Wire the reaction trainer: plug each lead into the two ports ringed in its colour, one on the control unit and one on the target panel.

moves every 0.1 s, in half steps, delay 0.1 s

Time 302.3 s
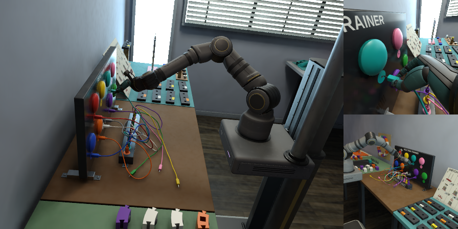C529 R454628528423564499499500600002t514528605i513548606m505538555e560566521

R500494498500496490500
R498492498501494482500
R494494499501494482500
R489502502
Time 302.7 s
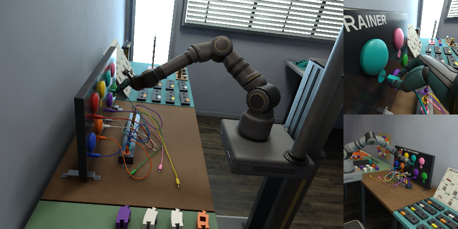C529 R454627528428569498497500600002t514528605i513548606m505538555e560565521

R487506504
R487504504
hold
hold
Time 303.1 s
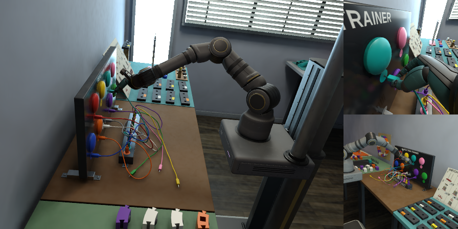C529 R452628528429571498496500600002t514528605i513548606m505538555e558567520

hold
hold
R494498499500496500500t501510497i502488496
R490498498500492500500t502516495i503483493
R486498497500490500500t502517494i503482492m500500499
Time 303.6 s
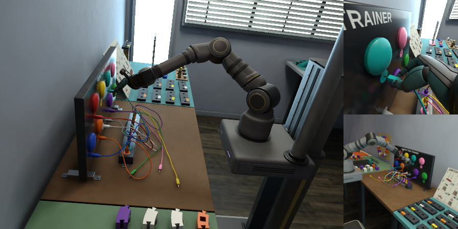C529 R452628528429571497496500600002t514528605i513548606m505538555e558567520

R484500497500488500500t502520492i504480490
R483500495t502523490i504477488m500500498
R481502492500492500500t502527488i502474486
R481500492t503530486i505472484
